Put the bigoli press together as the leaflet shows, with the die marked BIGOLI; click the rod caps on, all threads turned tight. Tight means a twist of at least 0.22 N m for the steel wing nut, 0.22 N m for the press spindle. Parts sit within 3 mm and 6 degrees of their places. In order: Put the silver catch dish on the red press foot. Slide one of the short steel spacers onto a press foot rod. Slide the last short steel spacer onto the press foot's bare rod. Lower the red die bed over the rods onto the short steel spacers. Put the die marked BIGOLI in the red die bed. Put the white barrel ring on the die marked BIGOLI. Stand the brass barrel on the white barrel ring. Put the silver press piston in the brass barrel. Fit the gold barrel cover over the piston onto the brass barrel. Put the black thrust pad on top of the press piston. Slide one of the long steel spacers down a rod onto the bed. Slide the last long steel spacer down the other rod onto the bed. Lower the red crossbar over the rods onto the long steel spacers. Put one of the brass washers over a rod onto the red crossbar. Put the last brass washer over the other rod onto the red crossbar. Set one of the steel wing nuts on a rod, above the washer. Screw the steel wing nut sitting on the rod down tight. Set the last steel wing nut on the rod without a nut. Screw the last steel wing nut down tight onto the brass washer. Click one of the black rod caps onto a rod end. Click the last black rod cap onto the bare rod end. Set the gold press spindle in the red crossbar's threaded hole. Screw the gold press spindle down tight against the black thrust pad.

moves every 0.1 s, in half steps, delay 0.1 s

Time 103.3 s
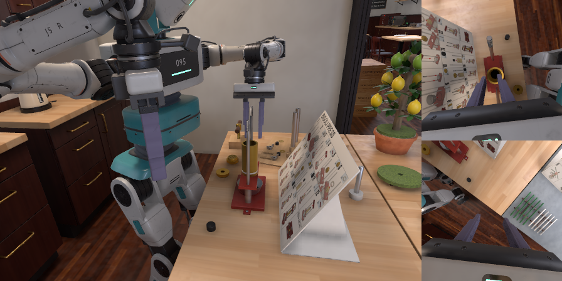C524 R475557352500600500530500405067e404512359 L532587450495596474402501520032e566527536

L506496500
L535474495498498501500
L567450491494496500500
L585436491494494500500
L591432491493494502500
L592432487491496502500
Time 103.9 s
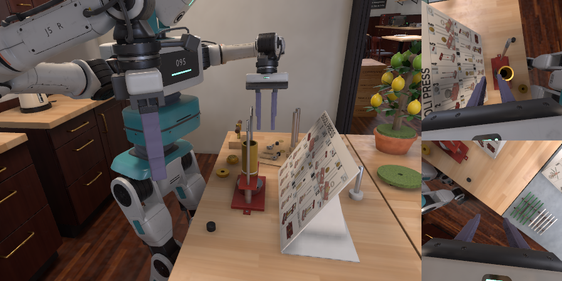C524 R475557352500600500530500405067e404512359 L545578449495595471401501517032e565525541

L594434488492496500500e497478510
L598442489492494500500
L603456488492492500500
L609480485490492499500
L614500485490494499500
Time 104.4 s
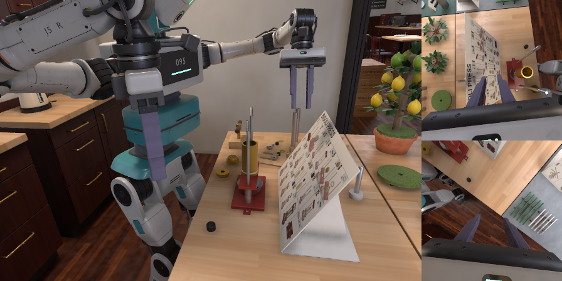C524 R475557352500600500530500405067e404512359 L571562446495593463401500512032e565521542

L613520486490494499500
L609536485490492499500e502516478
L604544488490492499500
L596548488492494498500
L586566488492494498500
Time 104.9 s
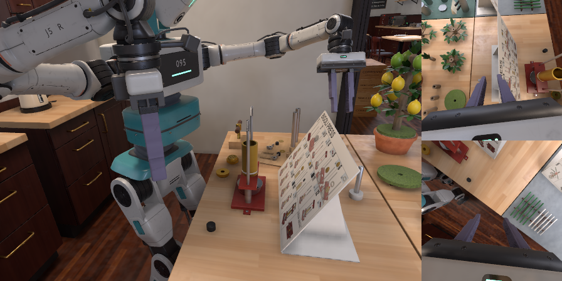C524 R475557352500600500530500405067e404512359 L601567442496589454400499506032e566525535

L573584490494494498500
L550602492497496497500
L526610495497498497500e497546489
L511604497
L502590499
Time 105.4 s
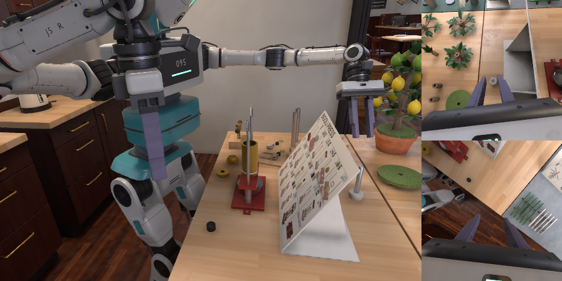C524 R475556352500600500530500405067e404512359 L618590440498587450400499503032e565536526

L500566500
L500540500
L500518500
hold
hold
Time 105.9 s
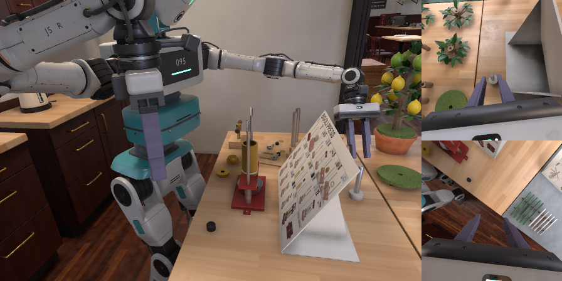C524 R475557352500600500530500405067e404512359 L618606440498586450400500503032e564543525

hold
L500514492
L498526483
L498534477
L500534477
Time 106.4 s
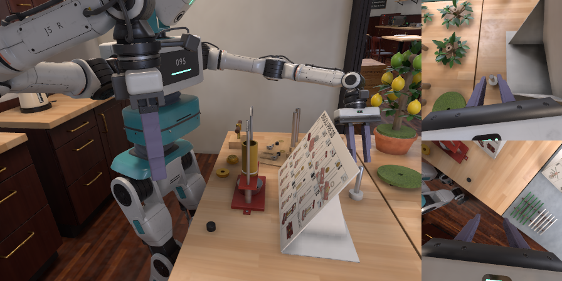C524 R475557352500600500530500405067e404512359 L618609438498586450400500503032e564544523

L499530481
L499520487
hold
L500502500
L502500501500500500468
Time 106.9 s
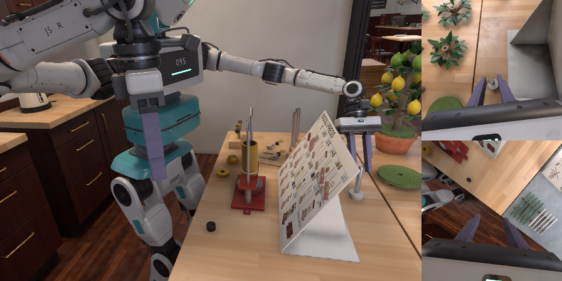C524 R475557352500600500530500405067e404512359 L618615434498586450400500503032e562547516

hold
hold
L500500500
hold
hold
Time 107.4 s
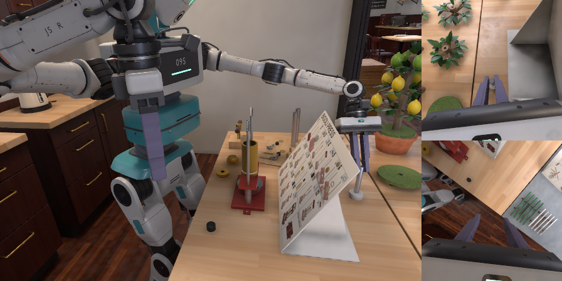C524 R475557352500600500530500405067e404512359 L618615434498586450400500503015e562547516

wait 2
L500478500
L500452500
L500414500
L498392499500500500500e511446520
L500378500e509438513
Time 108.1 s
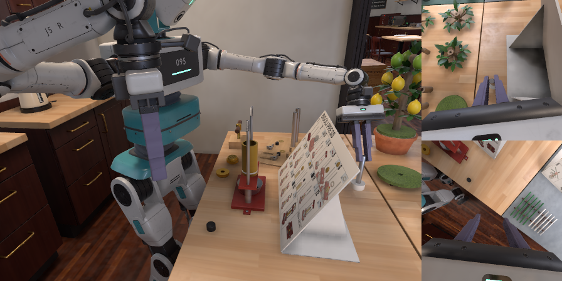C524 R476557352500600500530500405067e404512359 L618602434499587450400500503015e563543518

L498378499e506440502
L494378500500502500500e503444497
L487378501500504500500e499440496
L472382503500510500500
L455388507500516500500
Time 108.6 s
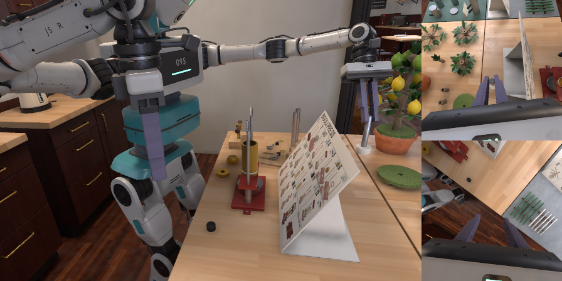C524 R475557352500600500530500405067e404512359 L616569435498587450400500505015e564526519

L438398508498522499500
L427412512498526499500
L418434513499528502500
L413454514499530502500e501484529
L398478517499536502500e502498538
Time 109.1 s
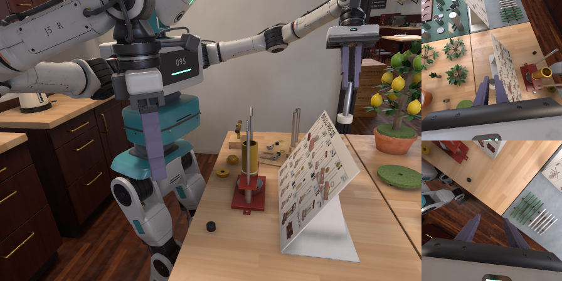C524 R475557352500600500530500405067e404512359 L597545437487587452404500527015e564516524

L383500521499540502500e505512543
L376516523499542502500
L376528521501544502500
L376532521501544502500
L376534521499544502500
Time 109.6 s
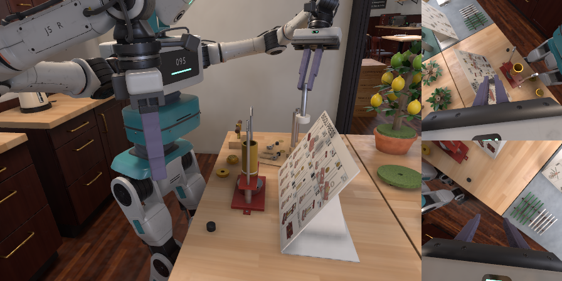C524 R475557352500600500530500405067e404511359 L565548443470587460421500561015e565520535

L378534522499542502500e501522511
L381536520501540502500e501514498
L395538516501536502500
L413538510499530502500
L439534503499518502500
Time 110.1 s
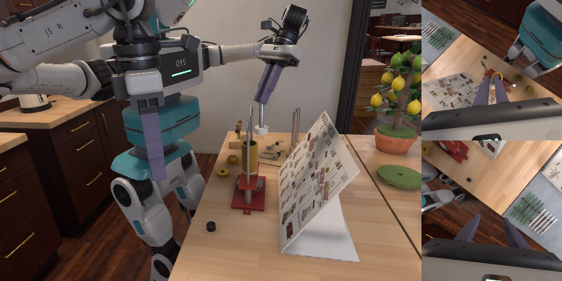C524 R475557352500600500530500405067e404512359 L535558448458587474447500585015e566526536

L466528497500508500500
L486514496
L496504499
hold
hold
L498508499499500502500
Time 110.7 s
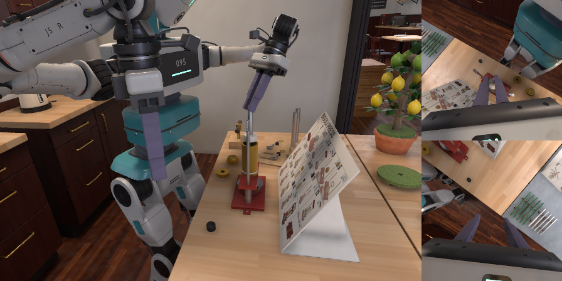C524 R475556352500600500530500405067e404512359 L528562448456587476452500588015e566529534

L498516501
L498516501
L500510500
L500510500
L500516500
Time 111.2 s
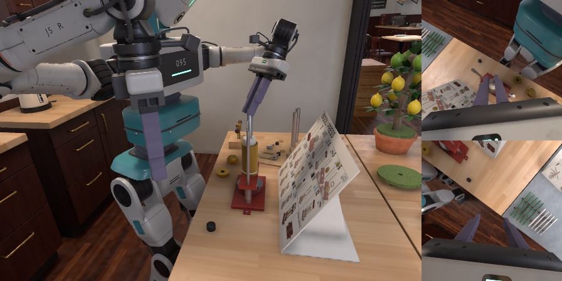C524 R475557352500600500530500405067e404512359 L527566448456586476452500588015e566531535

L500530500
L500544500
L500560500e498520508
L500568500
L502564501
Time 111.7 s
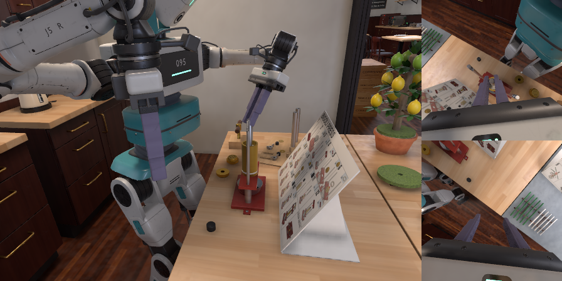C524 R475556352500600500530500405067e404512359 L527576448456586476452500588015e565535537

L502554501
L500536500
L500522500
hold
hold
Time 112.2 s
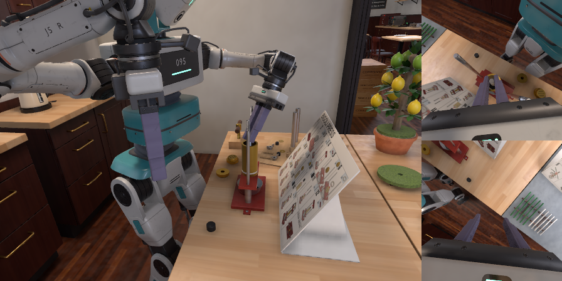C524 R475557352500600500530500405067e404512359 L528589448456586476452500588015e565541538

hold
L500502500500500500515
hold
hold
hold
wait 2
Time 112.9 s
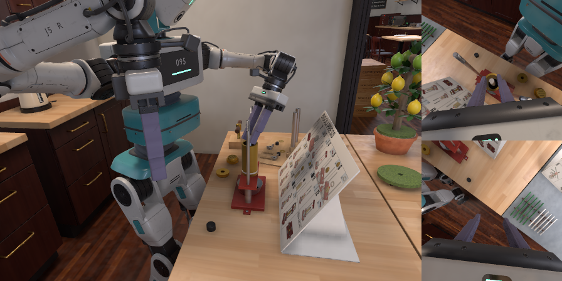C524 R475557352500600500530500405067e404512359 L528589448456586476452500588030e565541538

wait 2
R506512518500496500503 L505488503
R510524540501490498500 L513476507
R516540566501482496500 L526470513
R523552587503476495500 L536470520
R526558598503472495500 L556478531501498498500
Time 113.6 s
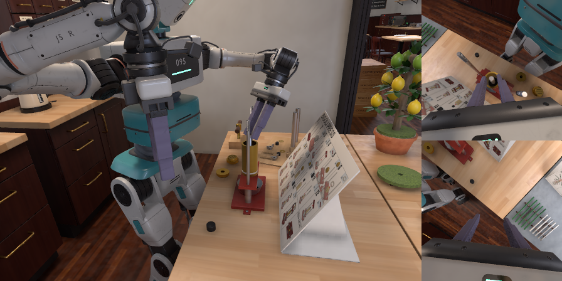C524 R478562360501600500537499407070e404513358 L530585449456586476452500588030e565540540

R527560602503470495500e522498495 L573488544502494499500
R526560604505470495500e530490496 L583488561503486495500
R526560604505472495500 L586482574507474489500
R526562604506472493500 L579472583510462486500e478468583
R526562604506472493500 L572466589515452483500e474460582
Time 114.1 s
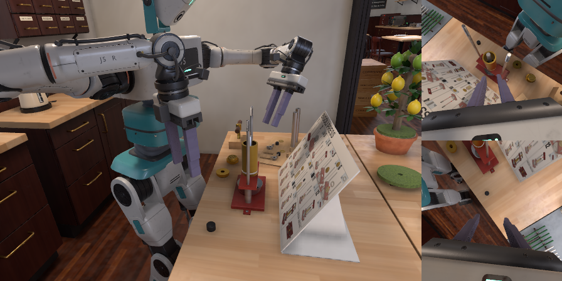C524 R485578388505600504560500420070e412512357 L550580463462589474443500582030e563536554

R524560604505470495500 L564462594519446484500
R525562602505470495500 L559460596521444485500
R529560603505472495500e600502506 L557456596522444487500
R526562604507472496500e609508517 L554458599525442490500
R526562604507470496500e610518523 L554460599527442493500
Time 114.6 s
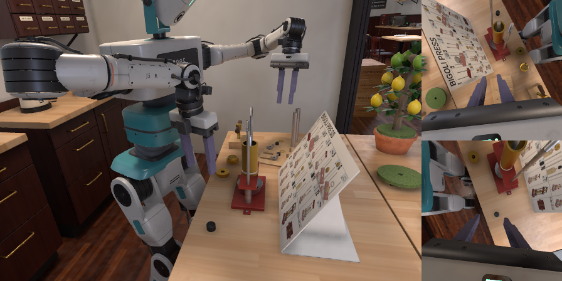C524 R491595416507599509579500439070e435512357 L568569489489597476410500544030e555527573

R526560604507470496500 L551460598526444495500
R526560604507472496500 L543462588523450498500
R526562604507472496500 L536468574521458499500
R526562604505472495500 L527478553516470500500
R526562604505472495500e592548568 L517486531510482501500
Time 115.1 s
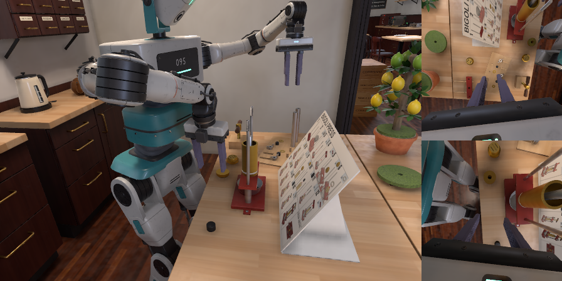C524 R498611445506598517593501463070e466521368 L580559514500600495400500496030e551523578

R527562602507472498500e582548573 L509494515
R525560600507472498500 L503498505502498499500e501494498
R523554593507474498500 Le497492503
R520546580505478497500
R516536558505484497500
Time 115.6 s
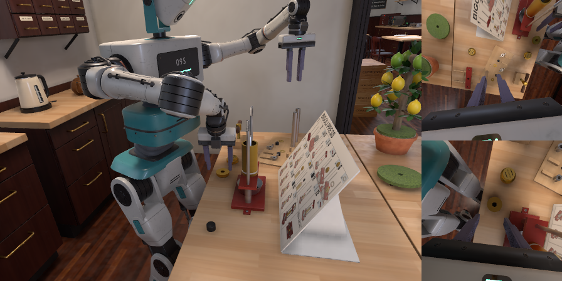C524 R504627472502597524599501488070e487534388 L583557518500600500401500487030e551522578

R511522536503490497500
R506510516501494498500
R503504505
hold
hold
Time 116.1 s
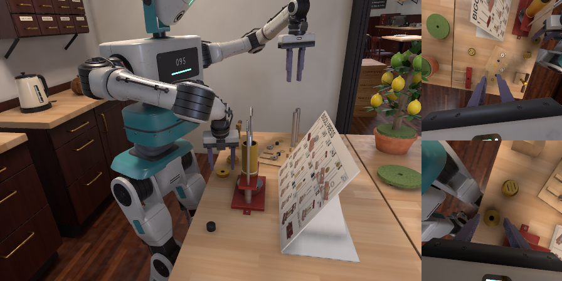C524 R506633481500597525600500498070e491539396 L582557518500600500401500487030e551522578

R501514504
R500526508
R500528508
R500522506
hold
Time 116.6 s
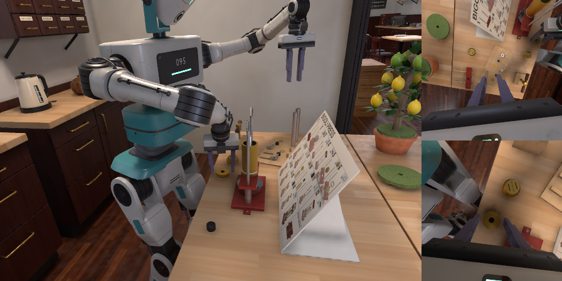C524 R506637482501597525600500497070e491543397 L582557518500600500401500487030e551522578

hold
hold
R501500498500502500470
hold
hold
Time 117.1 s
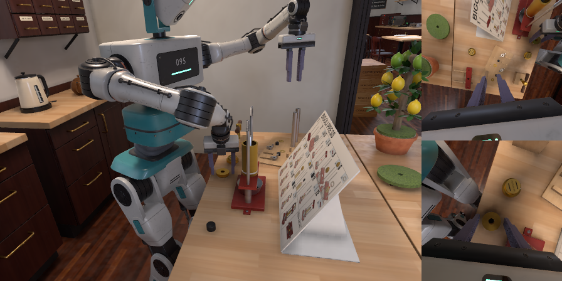C524 R506639482501597525600500497070e491543398 L582557518500600500401500487030e551522578

hold
hold
hold
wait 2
R500482500
R499458498
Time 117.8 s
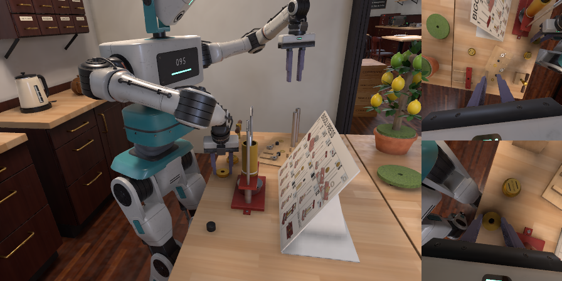C524 R506638482501597525600500497053e491543398 L582557518500600500401500487030e551522578

R493428486
R488406474
R488396466e479428453
R492394461e471428453
R505396456e465434453
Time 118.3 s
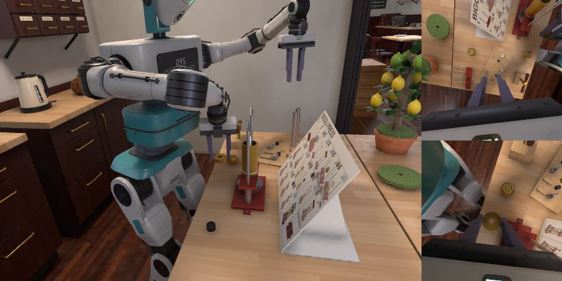C524 R504616476501597526600500496053e488531390 L582557518500600500401500487030e551522578

R521400452e463446459
R538408450e464456464
R553416448e470464473
R558428451e477476479
R557438455e486482490
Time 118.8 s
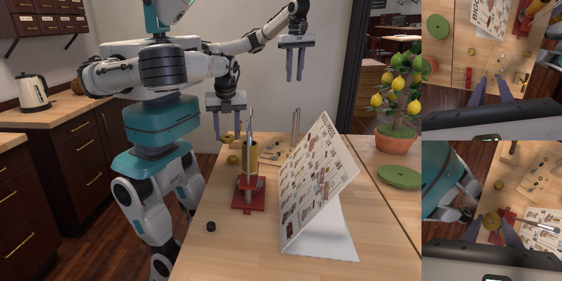C524 R513591463501597526600500497053e479517380 L582557518500600500401500487030e551522578

R550448461e491482496
R544456466e494486498
R544464466e496490499
R544472466e498494499
R531492475
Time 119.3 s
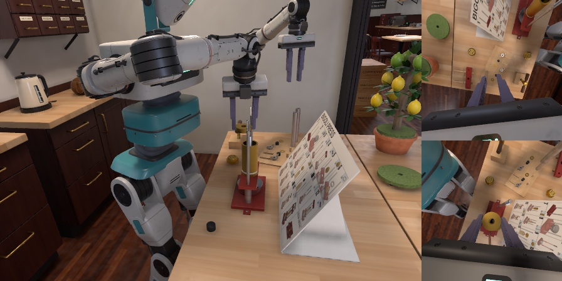C524 R526578453501597526600500497053e477513378 L582557518500600500401500487030e551522578

R518510486
R508510494
hold
R500500500
hold
R500500500
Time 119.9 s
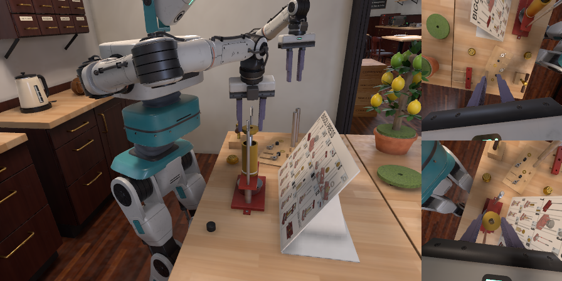C524 R530579450501597525600500497053e477514378 L582557518500600500401500487030e551522578

R498508499
R498514501
R498514501
R499510502
R500512500
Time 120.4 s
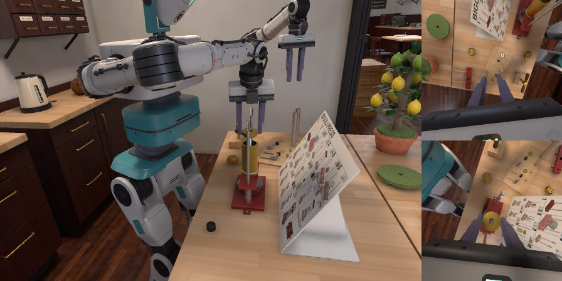C524 R529582450501597526600500497053e477515378 L582557518500600500401500487030e551522578

R500514500
R500520500
R500526500
R500524500e502506501
R500516500
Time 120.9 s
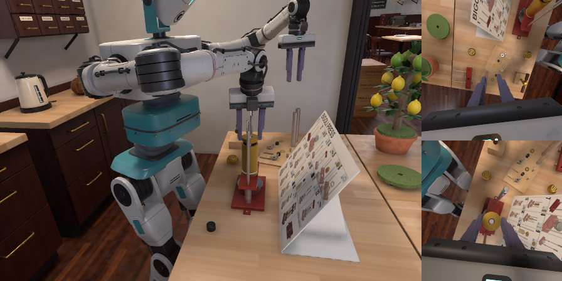C524 R529588450501597526600500497053e478518378 L582557518500600500401500487030e551522578

R500510500
R500510500
R501506498
hold
hold
R500502500500500500515
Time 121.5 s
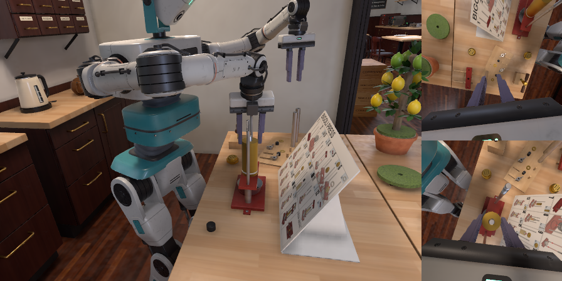C524 R529591450501597526600500497053e478519378 L582557518500600500401500487030e551522578

hold
hold
hold
hold
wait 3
R500488494
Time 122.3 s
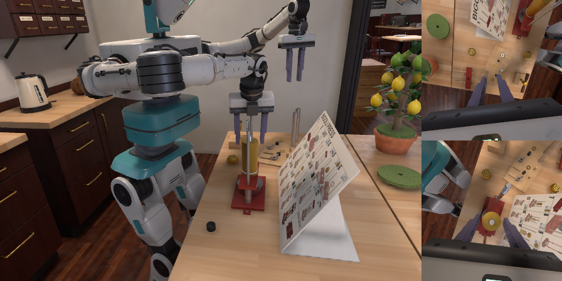C524 R529591450501597526600500497068e478519378 L582557518500600500401500487030e551522578

R500478485
R499480467
R496488445
R489504423498502499500
R480522410496502499476e445506457
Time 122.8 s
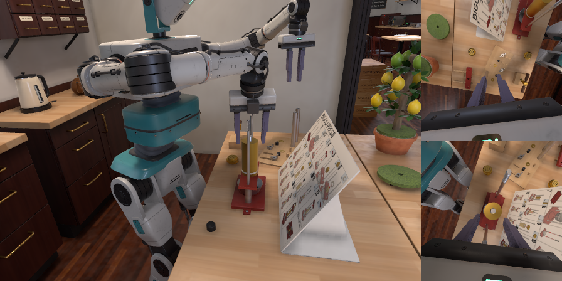C524 R529587440501597525600500496068e474518374 L582557518500600500401500487030e551522578

R467542413494504500500e446508461
R457556427489506501500
R451568444487508501500
R446574455487508501500
R442580460487508503500
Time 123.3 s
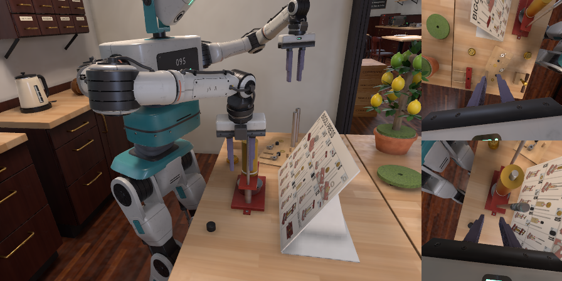C524 R518601421502598518600499491044e459522364 L582557518500600500401500487030e551522578

R438584459487508503500
R437584458487508503500e465526484
R438584459487510503500e468522487 Le500500500
R444576462487508503500
R452562469489506501500
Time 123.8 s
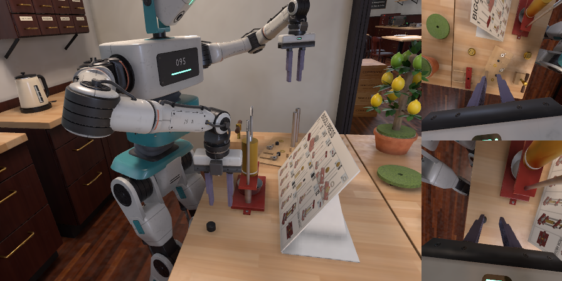C524 R501624409501600505599500483044e449530359 L582557518500600500401500487030e551522578

R466544479491506502500
R479528486
R489514493
hold
hold
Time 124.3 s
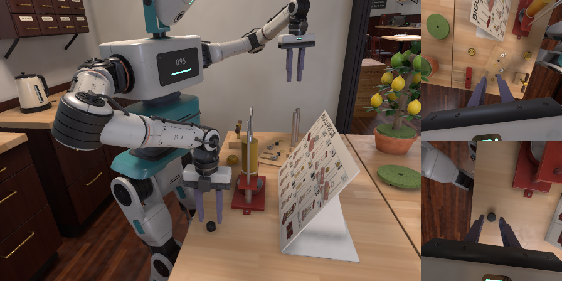C524 R495633405500600501598500480044e445534358 L582557518500600500401500487030e551522578

R500516500
R500532500
R500534500
R500526500
hold
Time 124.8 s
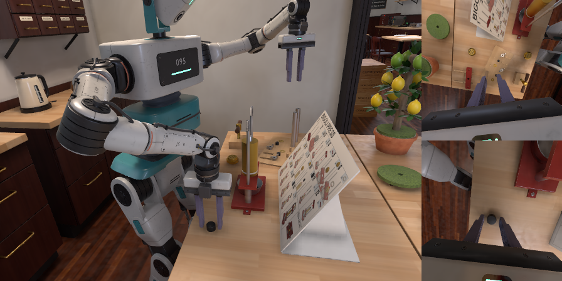C524 R495639405500600500598500480044e446537358 L582557518500600500401500487030e551522578

R500504500
hold
R500500500500500500460
R500500500500500500460
R500500500500500500460
hold
R500500500500500500472
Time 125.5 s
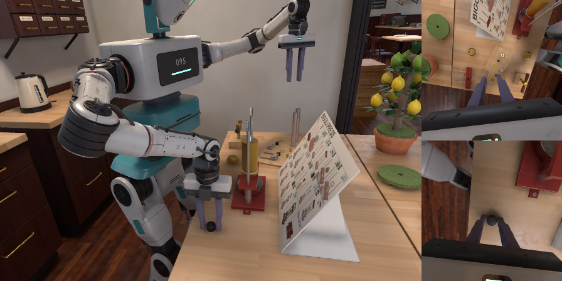C524 R495640405500600500598500480028e446538358 L582557518500600500401500487030e551522578

hold
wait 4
R500478500
R499456502
R499440510e501464498
R503430521
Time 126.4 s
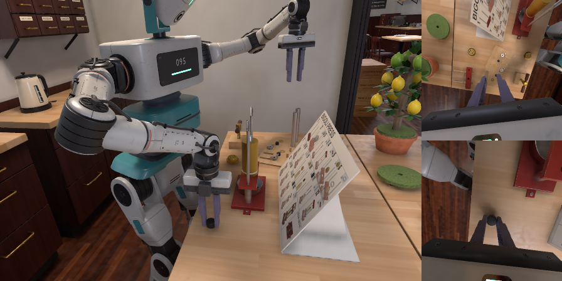C524 R495635405500600500598500480027e445536358 L582557518500600500401500487030e551522578

R505418543
R505412561
R506412572
R507412576
R507414576e559450534
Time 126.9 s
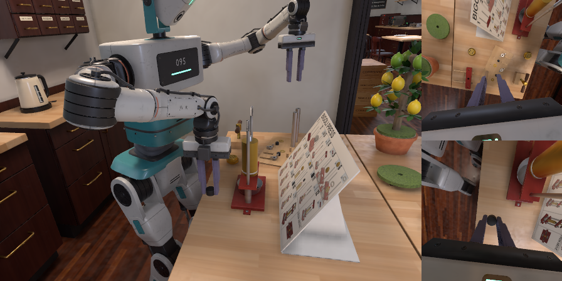C524 R496613418500600500598500480027e452525360 L582557518500600500401500487030e551522578

R511414575
R526418573
R544426569
R567440559
R584454549
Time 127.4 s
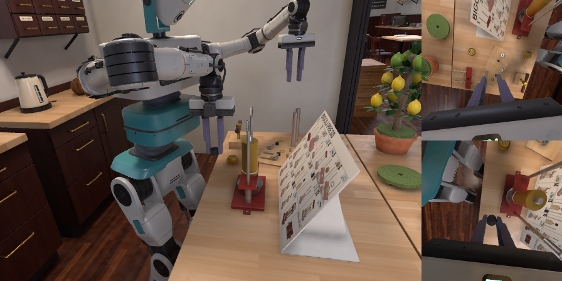C524 R502590438500600500598500480027e469512371 L582557518500600500401500487030e551522578

R584470535
R575482522e536490543
R564490515
R555490512
R545492510
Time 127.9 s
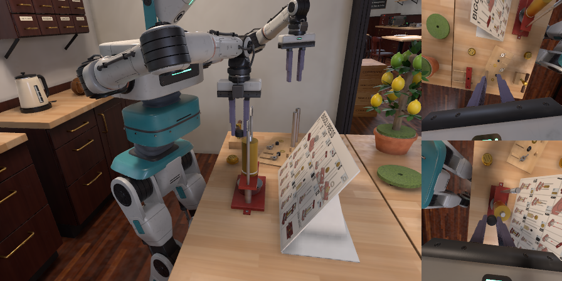C524 R522582447499600500598501480027e481509385 L582557518500600500401500487030e551522578

R533494509
R517498505
hold
hold
hold
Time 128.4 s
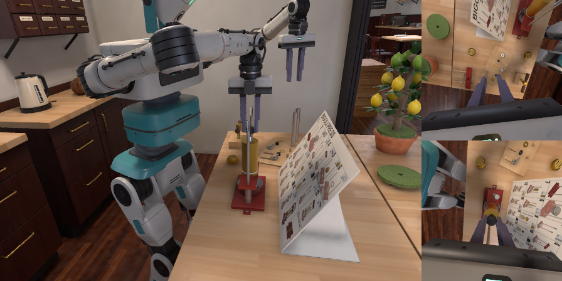C524 R530581449500600500598500480027e484510389 L582557518500600500401500487030e551522578

R500508500
R498518499
R498518499
R500512500
R500508500
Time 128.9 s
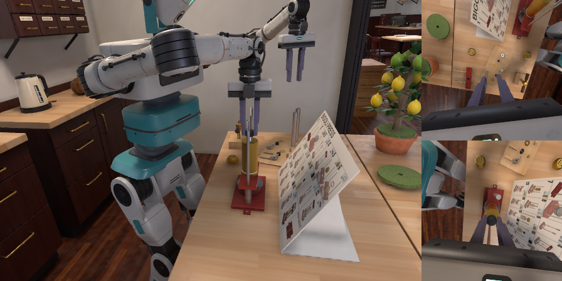C524 R529584449500600500598500480027e485511388 L582557518500600500401500487030e551522578

R500508500
R500510500
R500512500
R500508500
hold
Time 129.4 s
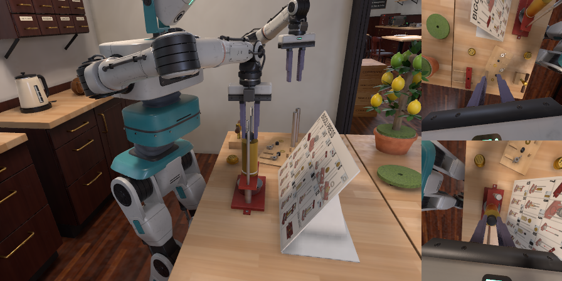C524 R529586449500600500598500480027e485513388 L582557518500600500401500487030e551522578

hold
R500502500500500500515
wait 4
R500500500
hold
hold
R500488500 L508504510496510501508
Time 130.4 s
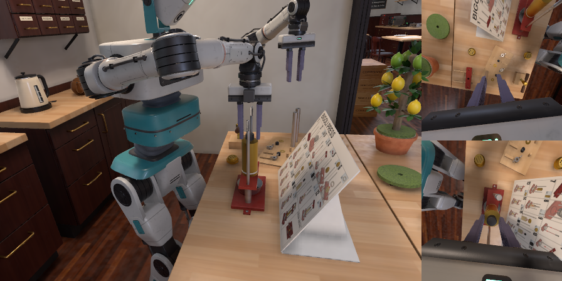C524 R529587449500600500598500480042e485513388 L582557518500600500401500487030e551522578

R500474500 L519508524490522499500
R502458501 L529510541482534499500
R500444500e493468504 L536514551477544502500
R494422490500504500500e485458500 L539516558474548504500
R487408478500508500500e475454491 L538518560474552505500
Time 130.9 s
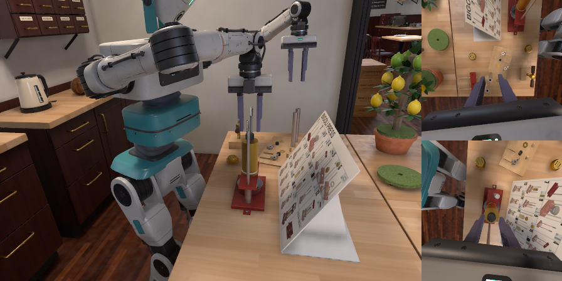C524 R529578449500600501598500480042e484508389 L588559526498599488401499512038e545525586

R475420454499514502500e460462471 L536524559475552508500
R462442432499520502500e446474453 L536536559477552508500
R454468417500526500500e433488439 L535554557479550509500
R447486410500530500500e424498434 L529572553482546512500
R447494403499530502500e419506437 L525586546487538511500
